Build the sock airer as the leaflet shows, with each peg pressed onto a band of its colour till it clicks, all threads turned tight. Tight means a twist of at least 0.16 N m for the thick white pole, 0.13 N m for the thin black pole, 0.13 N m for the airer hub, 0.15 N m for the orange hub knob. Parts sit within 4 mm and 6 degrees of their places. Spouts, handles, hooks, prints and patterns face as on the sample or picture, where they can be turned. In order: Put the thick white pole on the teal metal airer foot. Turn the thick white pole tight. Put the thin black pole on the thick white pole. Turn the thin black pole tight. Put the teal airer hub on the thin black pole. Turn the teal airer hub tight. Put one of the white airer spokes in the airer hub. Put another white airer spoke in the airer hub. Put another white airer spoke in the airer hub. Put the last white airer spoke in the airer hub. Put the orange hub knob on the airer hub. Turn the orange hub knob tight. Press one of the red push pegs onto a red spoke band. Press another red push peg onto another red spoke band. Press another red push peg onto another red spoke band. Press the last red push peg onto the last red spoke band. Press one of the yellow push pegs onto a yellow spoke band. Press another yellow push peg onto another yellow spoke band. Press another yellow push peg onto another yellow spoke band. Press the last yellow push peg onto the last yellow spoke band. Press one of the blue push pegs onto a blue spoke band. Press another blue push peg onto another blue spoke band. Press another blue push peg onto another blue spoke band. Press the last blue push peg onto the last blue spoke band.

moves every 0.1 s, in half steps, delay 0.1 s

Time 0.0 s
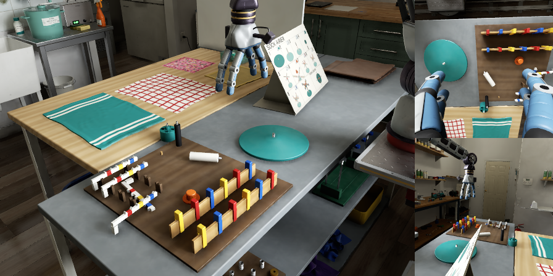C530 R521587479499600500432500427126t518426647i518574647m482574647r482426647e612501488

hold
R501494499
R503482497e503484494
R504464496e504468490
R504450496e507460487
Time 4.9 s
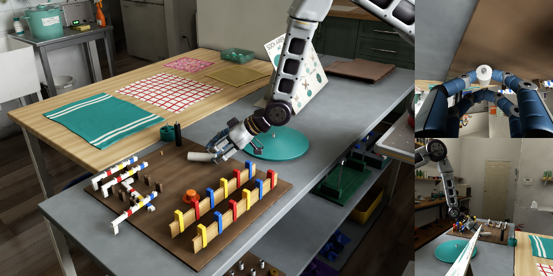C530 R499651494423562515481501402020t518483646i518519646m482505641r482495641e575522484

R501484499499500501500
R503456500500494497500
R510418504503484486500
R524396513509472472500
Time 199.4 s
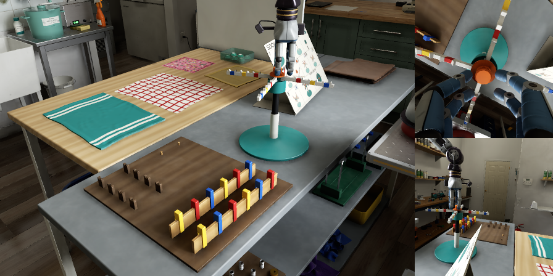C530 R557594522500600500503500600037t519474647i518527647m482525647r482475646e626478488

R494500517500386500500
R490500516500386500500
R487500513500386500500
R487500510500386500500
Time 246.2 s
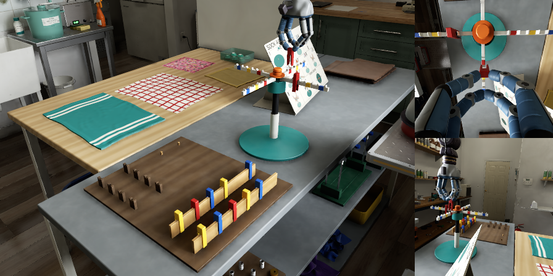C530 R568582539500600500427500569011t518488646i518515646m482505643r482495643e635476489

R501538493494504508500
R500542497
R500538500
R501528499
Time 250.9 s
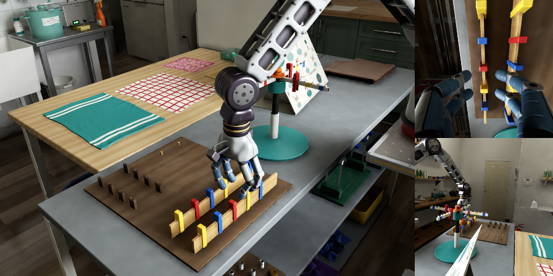C530 R513635428500600500427500568040t519472647i518528647m482528646r482472647e579509449

hold
R501510501t500502500i500497500m500499500r500502500
R501522501t500505500i500494500m500495500r500505500
R501532501r500505500
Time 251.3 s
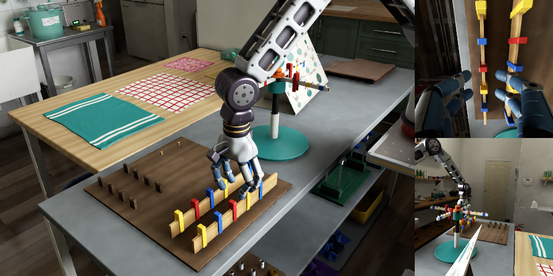C530 R513636428499600500427500568039t519472647i518527647m482528646r482472647e579509449

R500536500501498499500t500505500i500494500m500495500r500505500
R500534500t500505500i500494500m500496500r500505500
R500526500500500500500t500505500i500494500m500496500r500505500
R501514501t500505500i500494499m500496500r500505500
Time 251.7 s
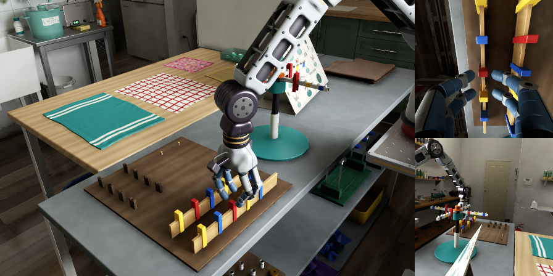C530 R513643428500600500426500567026t519479646i518520647m482522646r482478647e576513448

R499508501t500505500i500494499m500496500r500505500
Rt500505500i500494500m500496500r500505500
R500502500t500499500i500499500m500496500r500505500
R500502500t500499500m500496500r500505500
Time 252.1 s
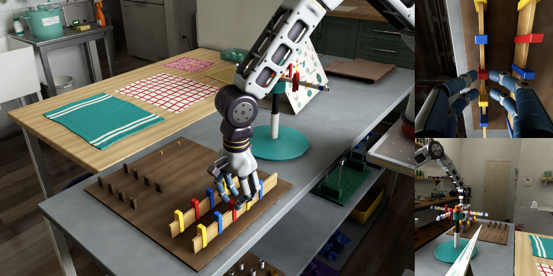C530 R513645428500600500426500567015t519484647i518515647m482517646r482485647e575514448

R500504500i500500499m500496500r500504500
R500504500m500496500
R500500500t500507498i500491497m500493498r500508497
R500484500t500520491i500473487m500475487r500526486
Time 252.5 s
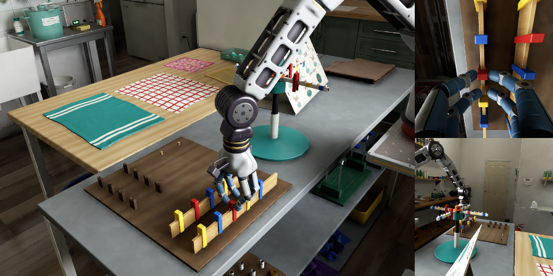C530 R513645428500600500426500567017t519482647i518515647m482513646r482489647e575514448

R500462500t500531483i500459473m500463474r500538472
R501434501500496500500t500533479i500455467m500463470r500537469
R503416508500492500500t500533479i500455467m500463471r500537470
R506400531500482500500t500533480m500463472r500536471
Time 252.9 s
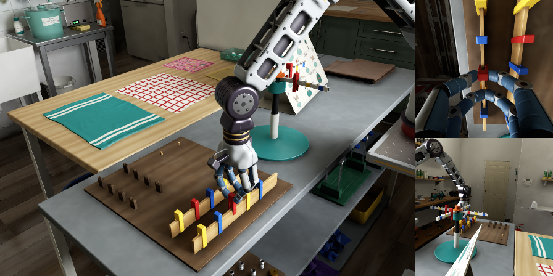C530 R513638428500600500426500567011t519486646i518513646m482506643r482497643e578510449

R510396552500474500500t499532481
R513398572500468500500
R515404583500464500500
R517412593500460497500
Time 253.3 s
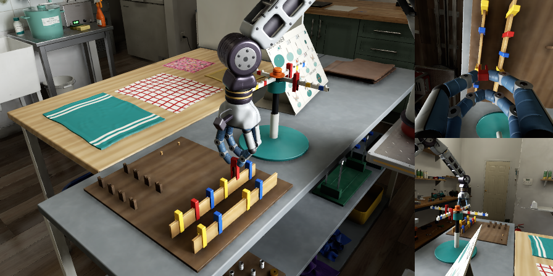C530 R515617438499600500415499553011t518486645i518513646m482506643r482497643e589498457

R520416596500458497500
R520422599500456500500
R520424602500454500500
R521430606501452499500
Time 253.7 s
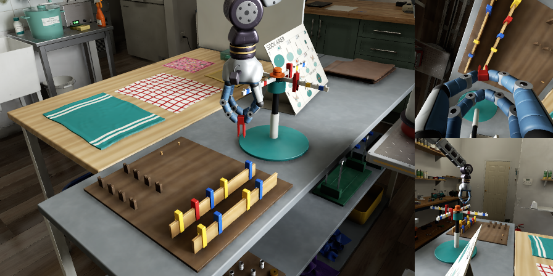C530 R519599458500600500403500525011t518486645i518513646m482506643r482497643e600488468

R521434609501452499500
R521438609500452500500
R520442610500452500500
R521446615500454500500
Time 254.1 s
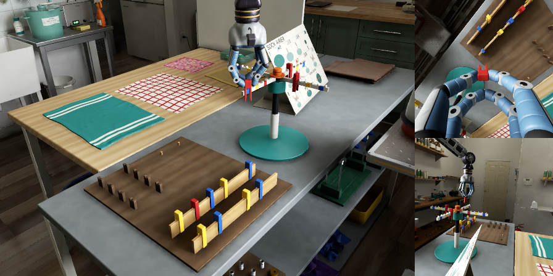C530 R524584481500600500400500491011t518486645i518513646m482506643r482497643e610483477

R522450616500454500500
R522456619501454501500
R524462620503456500500
R524476623501460499500
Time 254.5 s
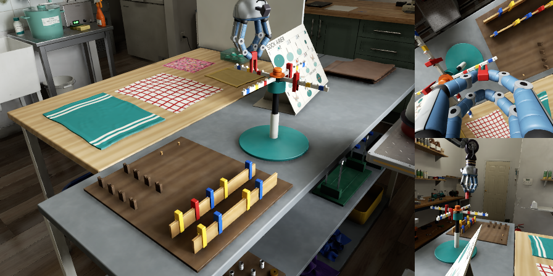C530 R530573509499600499411499455011t518486645i518513646m482506643r482497643e617480486

R522490622501462499500
R520518610500466500500
R518542589500472500500
R511554557501480501500
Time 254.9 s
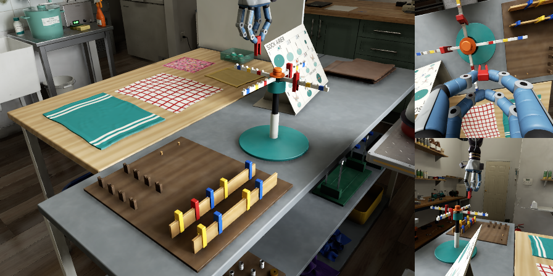C530 R534572530500600499424500435011t518486645i518513646m482506643r482497643e616482492

R506552525503486500500
R501532507t501532481i499455466
Ri499454466
Ri499455466
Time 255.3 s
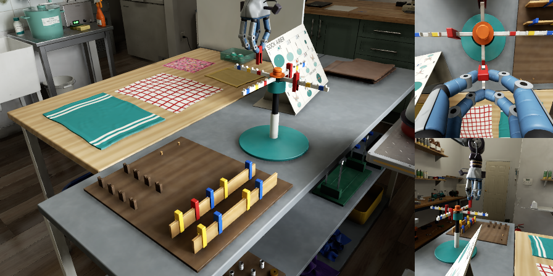C530 R536582538500600500431500427011t518486645i518513646m482506643r482497643e613484497

Ri499455466
R500502497i499455466
R503516497500500503500i499455466
R507530496499500504500i499455466
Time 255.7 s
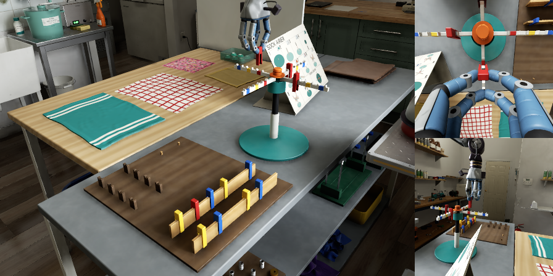C530 R536583538500600500431500427011t519486645i518513646m482506643r482497643e613484496

R506542497i499454466
R501544499500500503500i499454466
R500540500i499455466
R501530499i499455466
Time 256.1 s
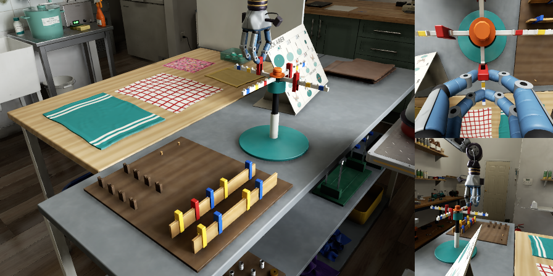C530 R537591537498600500431498427011t519486645i518513646m482506643r482497643e612485497

R500528500i499454466
R500526500i499455467
R500526500
R501520499
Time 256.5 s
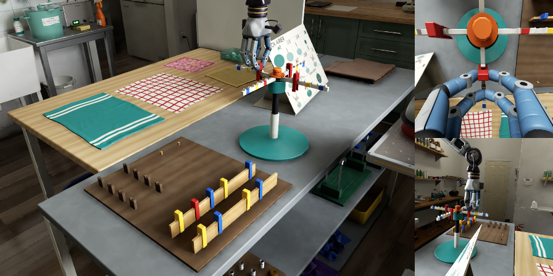C530 R537596537498600500431498427011t519486645i518513646m482506643r482497643e610486499

R500514500
hold
hold
hold
R501506499t500517492i499474487m500479488r500521488
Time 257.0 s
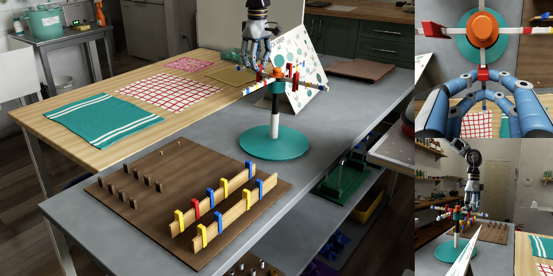C530 R537596537498600500431498427011t519486645i518513646m482506643r482497643e609486499

R501504499t500499500i500499500m500499500r500501500
R501502499i500500501m500501500r500499500
R500500500i500501500
R500496500t500500499r500500499
R500492500i500500499m500500499
R501476499t500496500i500504499m500504500r500496500
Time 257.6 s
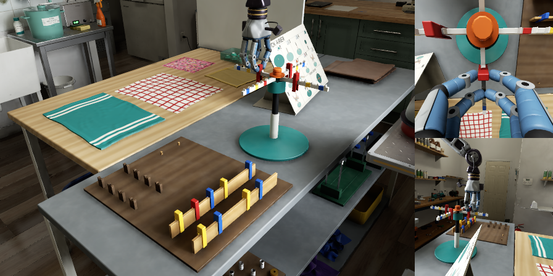C530 R537596537498600500431498427016t519484646i518516647m482509644r482494644e610486499

R499460496500498500500t500490501i500509500m500512502r500486502
R493442482500492500500t500486501i500512500m500516502r500481502
R482436462500484500500t500491501m500514503r500483503
R468444428501476499500t500497500i500505500m500509501
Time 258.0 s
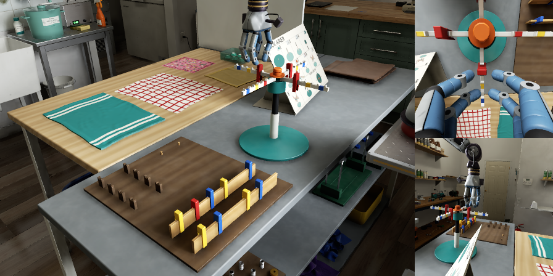C530 R536588536498600500433498426033t519474646i518523646m482518645r482483645e613484496

R453464402501470499500t499501501m500505501r500495501
R449486387500466500500t499501500r500497500
R448500385500464500500
R446514384499460499500
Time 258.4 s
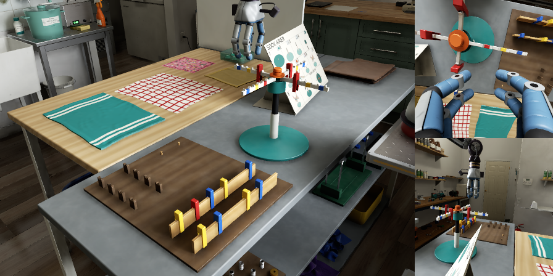C530 R528580517498600500449499414041t518472647i518528646m482527647r482473647e612483489

R448520385499458499500
R449526387499456501500
R449530387499456501500
R448536388500456500500
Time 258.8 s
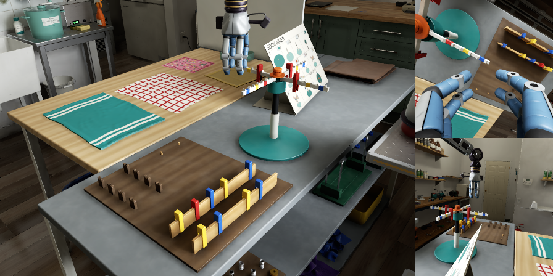C530 R515584490499600500482500402041t518472646i518528646m482527647r482472647e601487479

R449542390500454500500
R451544391499454501500
R452548392499454501500
R451552394500454500500
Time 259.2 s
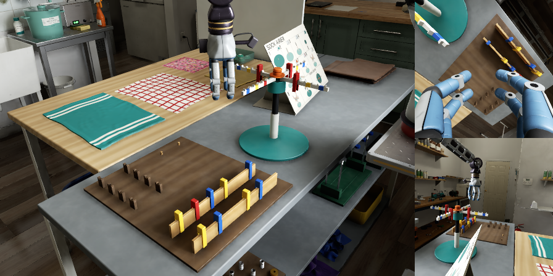C530 R505592470499600500511500401041t518472646i518528646m482527647r482472647e593493472

R452556395500456500500
R455562398500458500500
R456568402499458501500
R458576407499460501500
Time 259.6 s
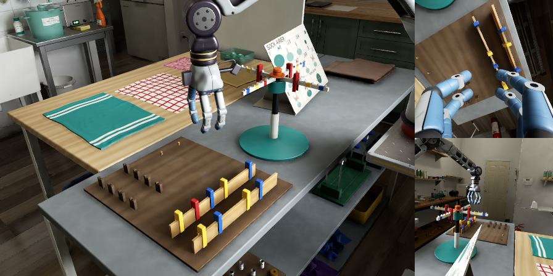C530 R494605445500600500546501411041t518472646i518528646m482527647r482472647e578507459

R461582412500464500500
R465590422500468500500
R472594438499470501500
R483586460499478501500
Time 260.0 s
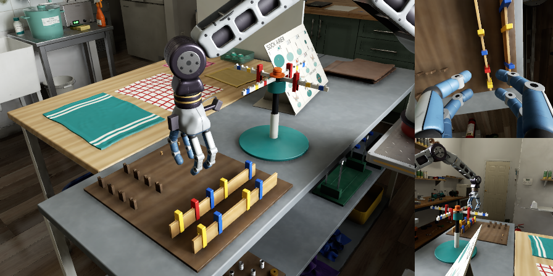C530 R487621429500600501565500424041t518472646i518528646m482527647r482472647e570520451

R489568480499486501500
R496538493500492500500
hold
hold
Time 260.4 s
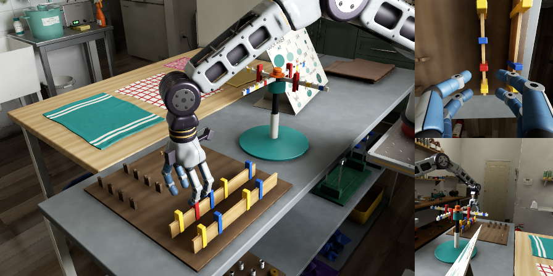C530 R484635424500600500574500433041t518472646i518528646m482527647r482472647e565530447

hold
R500508500t500501500i500499500m500498500r500502500
R500520500t500505500i500496500m500495500r500505500
R499532501m500495500
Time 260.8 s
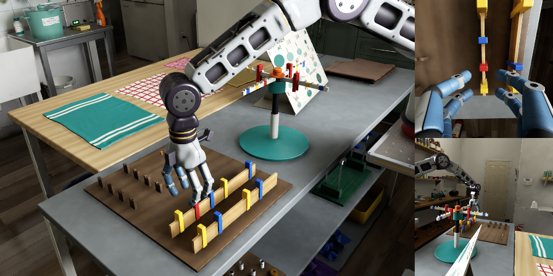C530 R484636424500600500574500433040t518472646i518528646m482527647r482472647e564530447

R499536501499502501500t500505500i500496501m500495500r500505500
R499532501t500505500i500496501m500495500r500505500
R501526501t500505500i500496500m500495500r500505500
R500514500t500505500i500494500m500495500r500505500
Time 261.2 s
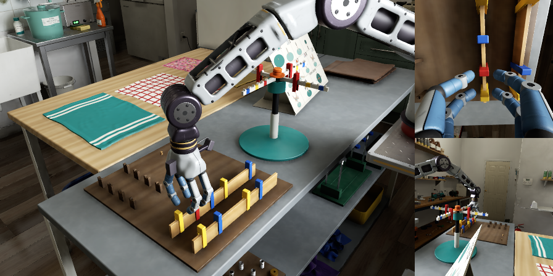C530 R484642424500600500573500432029t518478646i518523647m482521647r482478647e563533447

R500506500t500505500i500494500m500495500r500505500
R500502500t500505500i500495500m500495500r500505500
R500504500t500505500i500494500m500495500r500505500
Rt501500500i500497500m500495500r500505500
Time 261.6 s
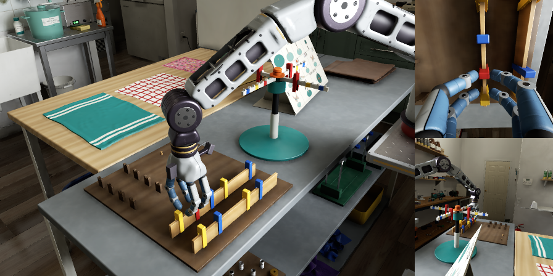C530 R484644424499600500573500432017t518484646i518517647m482515647r482484647e562534447

R500504500t500501500m500499500r500501500
Rt500514494i500480491m500482491r500517492
R500500500t500527486i500464478m500467478r500533479
R500484500t500533479i500455467m500461469r500539470
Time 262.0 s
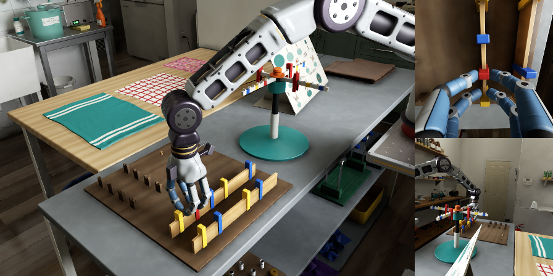C530 R484645424499600500573500432014t518486647i518515647m482509645r482490645e562535447

R501462501t500531480i500457469m500466474r500534474
R503436503t500532480i500456469m500466475r500535475
R506420508t500532480i500455468m500465474r500535474
R518406530r500536473
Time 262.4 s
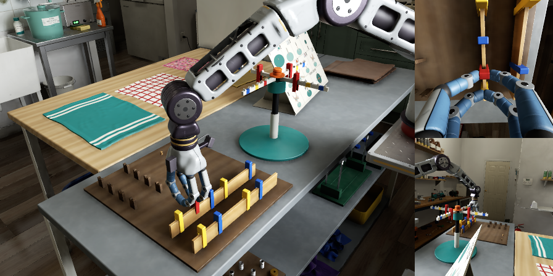C530 R484638424499600500573500432011t518488645i518515646m482504642r482495642e564530447

R531400551
R541400567
R547408572
R551412579
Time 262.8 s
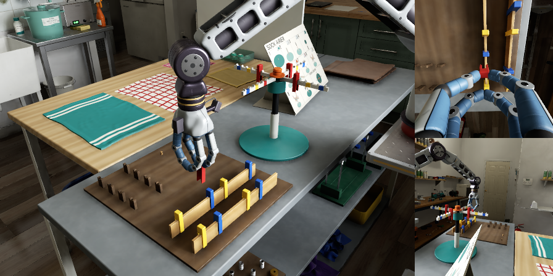C530 R490618433499600500573500432011t518488645i518515646m482504642r482495643e573514454

R551414582
R554418585
R555420586
R556424588
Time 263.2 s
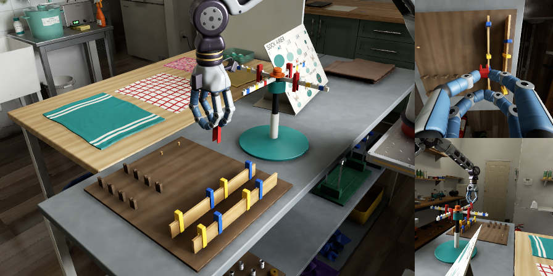C530 R501599450499600500573500432011t518488645i518515646m482504642r482495643e587498463

R556428591
R559432593501502499500
R559434593
R561440595
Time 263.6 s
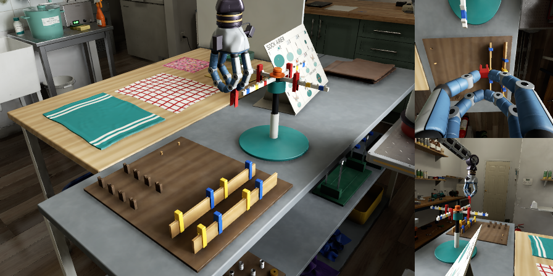C530 R513584469499600500573501432011t518488645i518515646m482504642r482495643e602487472

R562448599
R565460605
R565474602
R558504589
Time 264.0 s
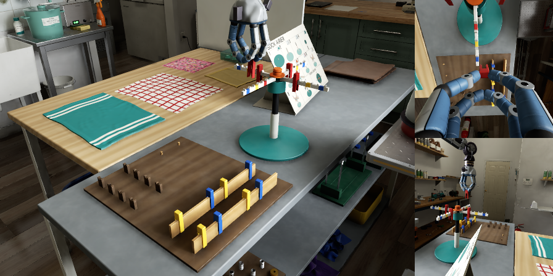C530 R527573490499600500573501431011t518488645i518515646m482504642r482495643e616480479

R545534571
R527550544
R511550520500502500500
R503532506
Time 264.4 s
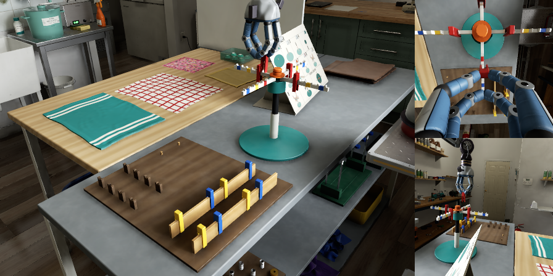C530 R537578505499600500573500431011t518488645i518515646m482504642r482495643e621479483

R500512503
hold
hold
R500512503503500494500
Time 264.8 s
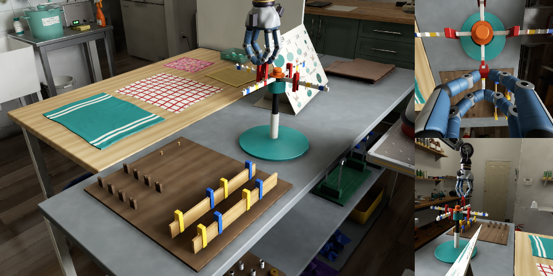C530 R537582506499600500572500431011t518488645i518515646m482504642r482495643e620479484

R500528508504502490500
R499540507
R500542503
R501536499
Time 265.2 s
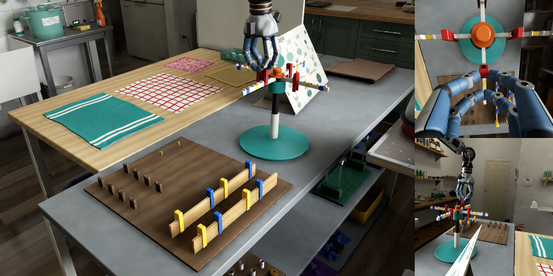C530 R537588507504600501572498430011t518488645i518515646m482504642r482495643e616481485

R500528500
R500524500
R500524500
R501522499
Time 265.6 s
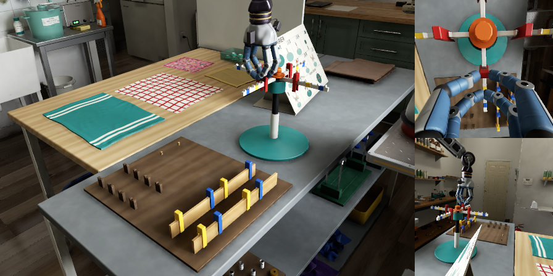C530 R537594507504600502572499430011t518488645i518515646m482504642r482495643e613482485

R500518500
R501516501
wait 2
R501512501t500517492i500473488m500480489r500520489
R501508501t501500500i500499500m500499500r500501500
R501506501t500499500i500500501m500501500r500499500
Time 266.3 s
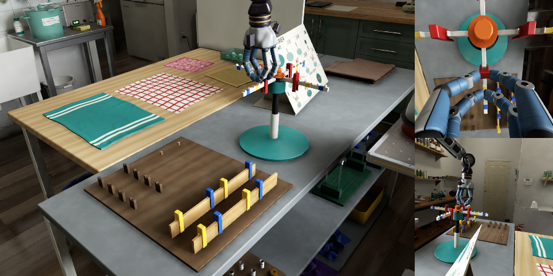C530 R537595507504600502571499430012t518488645i518515646m482504643r482494643e612482485

R503504500i500499500
R501500499t500500499i500499499m500500499
R500490500500500500500t500499499i500500499r500500499
R497476500t500496500i500504499m500504500r500496500
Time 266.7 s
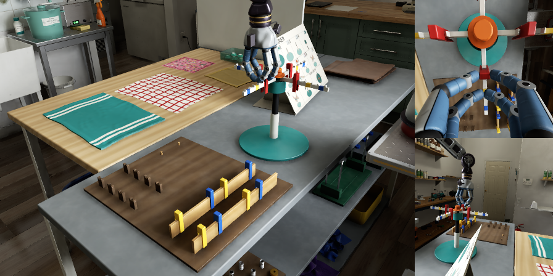C530 R537595507504600502572498430016t518486645i518517647m482506643r482492643e612482485

R496458496t500490501i500508500m500513502r500488502
R489448477t500487501i500511500m500518503r500483503
R476450456t500491501i500508501m500516503r500485503
R460474426499498501500m500511502r500490502
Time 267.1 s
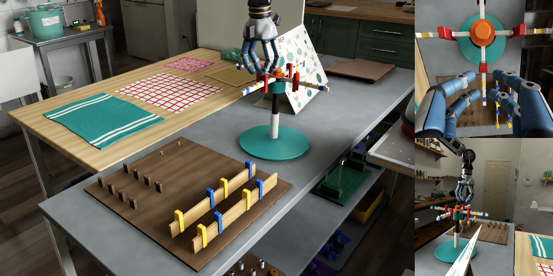C530 R536586504504600502572499430036t518474646i518526646m482520645r482480645e615481483

R448500402i500501500
R441524390
R442540388500498503500
R444556392r500499500
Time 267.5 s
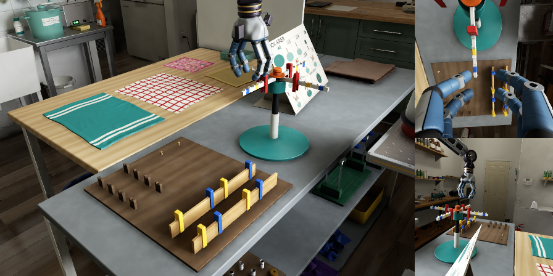C530 R526586487503600502572499431040t518472646i518528647m482527647r482473647e609483478

R445564397
R448574402499498501500
R452580407497498503500
R455590415
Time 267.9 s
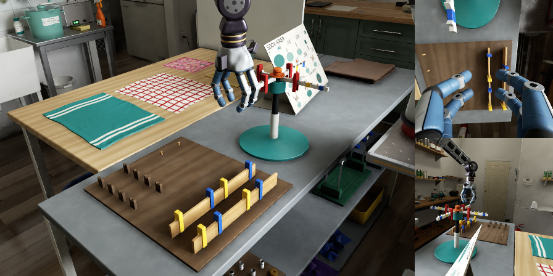C530 R513601462502600502573500432040t518472646i518528647m482527647r482472647e592494467

R458600424
R466608435497498503500
R476610450
R484596470
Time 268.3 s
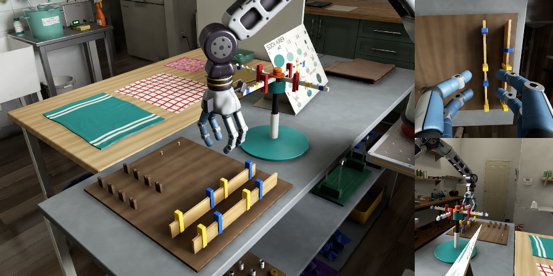C530 R505619448501600501574499432040t518472646i518528647m482527647r482472647e581504461

R493574487
R499540496
hold
R500500500
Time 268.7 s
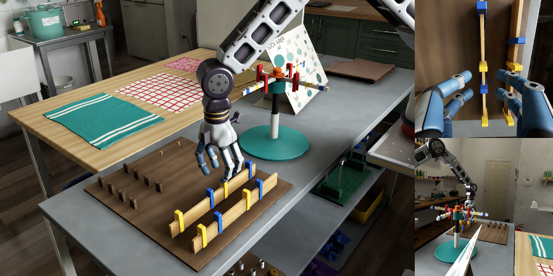C530 R503635444501600500574499433040t518472646i518528647m482527647r482472647e574512458

hold
R500502500t500501500i500498500m500498500r500502500
R500510500t500504500i500495500m500495500r500505500
R500520500t500504500r500505500
R500530503500500503500t500504500i500495500m500495500r500505500
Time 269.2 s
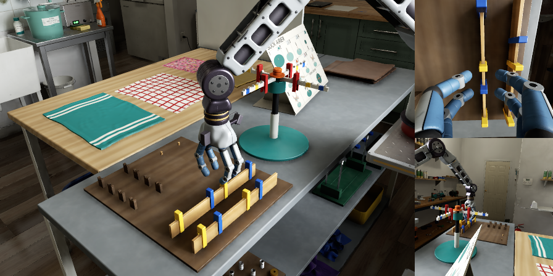C530 R503636444500600500574500433037t518474646i518526647m482526647r482474647e573513458

R499534501t500504500i500495500m500495500r500506500
R500532500t500504500i500495500m500495500r500505500
R500526500t500504500i500495500m500495500r500506500
R500514500t500504500i500495500m500495500r500506500
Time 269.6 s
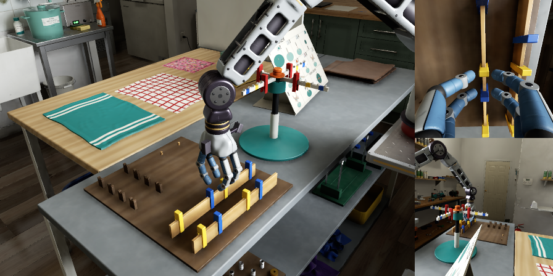C530 R503643444499600500574500433025t518479646i518520647m482520647r482481647e571516457

R499506501t500504500i500495500m500495500r500506500
Rt500504500i500495500m500495500r500506500
R500502500t500504500i500495500m500495500
R500502500t500505498i500491497m500492497r500509496
